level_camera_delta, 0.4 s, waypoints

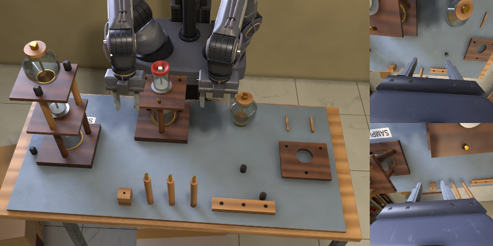R -179 1021 832, -2 98 -21, 100 0 -7, 47. L 92 995 821, -1 100 0, 100 1 -7, 73. Base. Camera 1280, 0 80 60, 100 0 0

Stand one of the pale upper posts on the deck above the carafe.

R562521349485500501500 L581547445500500500500 B500500500
